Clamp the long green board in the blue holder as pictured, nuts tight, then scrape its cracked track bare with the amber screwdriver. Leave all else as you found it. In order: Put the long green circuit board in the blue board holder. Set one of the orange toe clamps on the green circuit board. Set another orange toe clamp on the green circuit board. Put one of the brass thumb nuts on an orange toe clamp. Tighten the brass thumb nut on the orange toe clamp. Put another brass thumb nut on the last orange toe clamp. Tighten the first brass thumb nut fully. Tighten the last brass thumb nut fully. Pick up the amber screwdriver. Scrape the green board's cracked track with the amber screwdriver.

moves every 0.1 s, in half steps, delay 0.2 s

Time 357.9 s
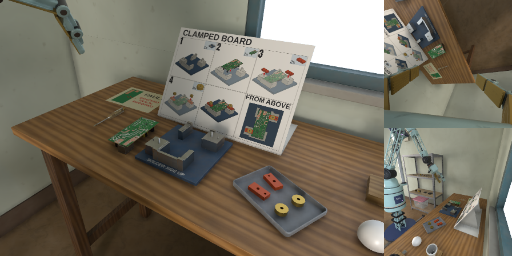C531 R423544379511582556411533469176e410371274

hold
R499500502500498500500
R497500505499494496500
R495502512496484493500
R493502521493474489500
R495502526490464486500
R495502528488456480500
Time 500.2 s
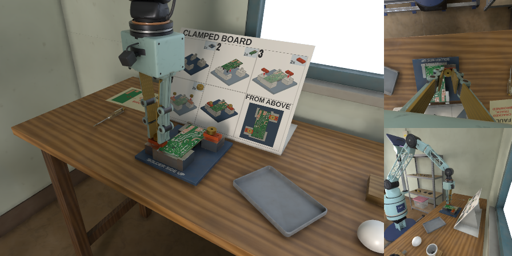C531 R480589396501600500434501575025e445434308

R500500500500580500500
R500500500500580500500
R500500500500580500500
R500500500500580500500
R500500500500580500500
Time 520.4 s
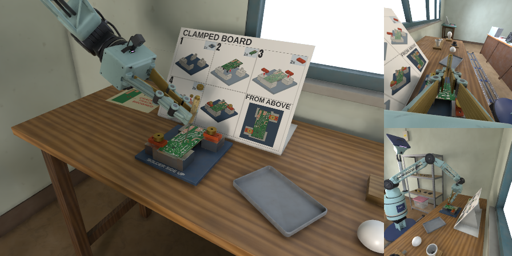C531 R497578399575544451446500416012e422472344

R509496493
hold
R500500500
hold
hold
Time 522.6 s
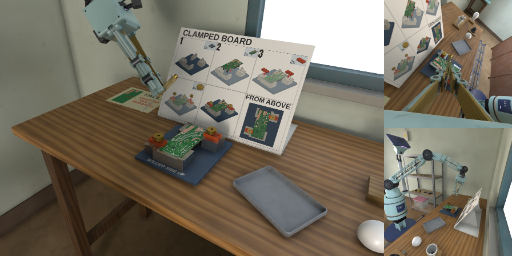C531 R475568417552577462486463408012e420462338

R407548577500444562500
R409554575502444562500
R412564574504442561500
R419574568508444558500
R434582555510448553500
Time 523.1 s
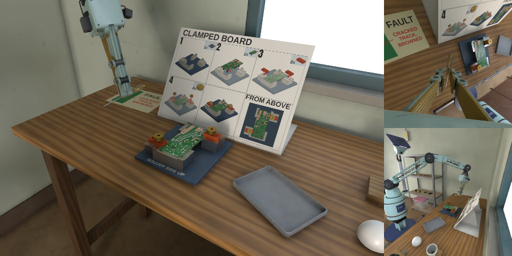C531 R449579437520595475552468421012e419470344

R453582540510456545500
R475568523507470533500
R489550511506484521500
R497536503505494511500
R500528500
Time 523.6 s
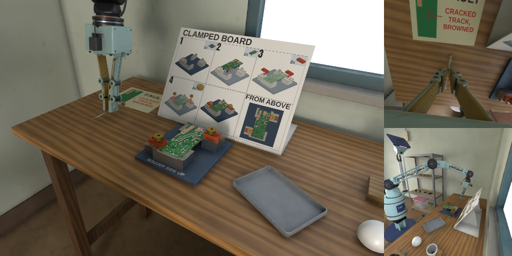C531 R435598448492598480586496449012e425486351

R502516499
hold
R502500499500500500500
hold
R500502500500500500515
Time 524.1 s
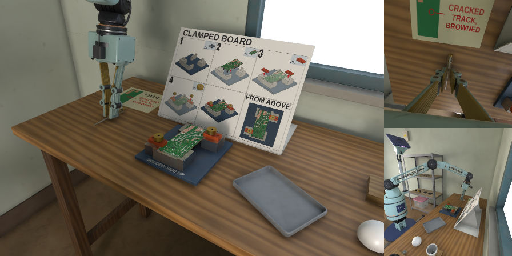C531 R434603448490598482587500450012e427487351

R500500500500500500500
hold
hold
R500498500
R500482500
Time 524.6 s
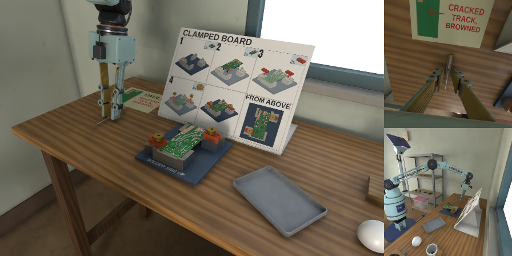C531 R434603448489598482587500450028e427487351

R499462498500500500532
R500444492508502498500
R498442484513502494500
R496444478521502492500
R496458476525502491500
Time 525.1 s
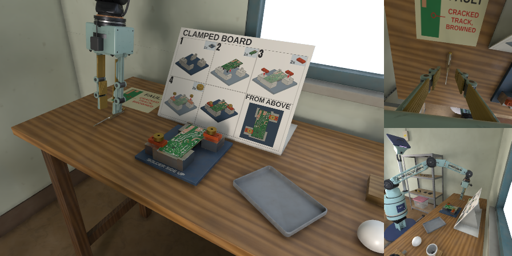C531 R434594447490598485586501449058e426481349

R496460472525502491500
R496458472526500491500
R496456470530500490500
R496452470532500489500
R493452469533500491500
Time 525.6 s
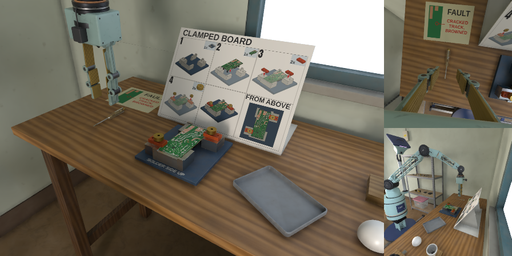C531 R434583440498600509586506449060e422451330

R493452469533498491500
R496458472529498492500
R499472482520500497500
R500488492510500499500
R499496498502500499500
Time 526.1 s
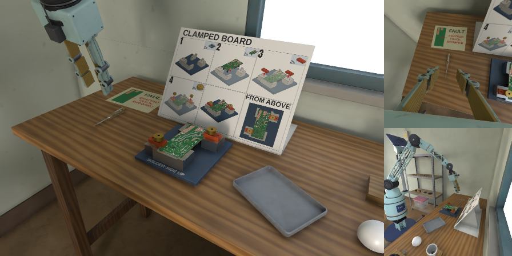C531 R432571432505592538587515453060e417426306

hold
hold
hold
hold
hold
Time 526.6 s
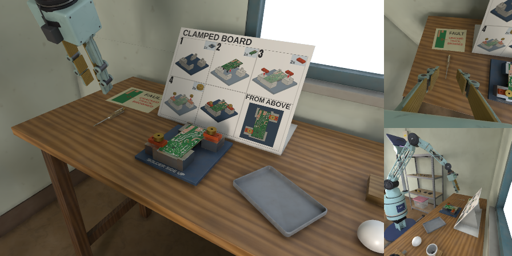C531 R432570432505591540587516453060e417424303

hold
hold
hold
hold
hold
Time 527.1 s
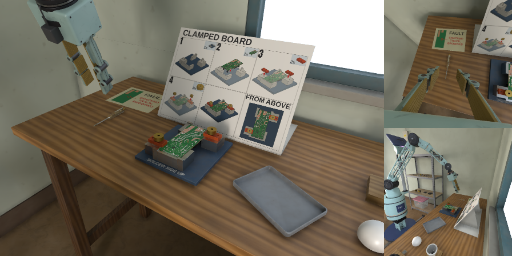C531 R432570432505591540587516453060e417424303

hold
hold
hold
hold
hold
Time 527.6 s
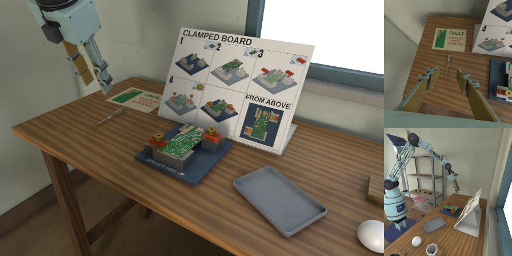C531 R432570432505591540587516453060e417424303

done
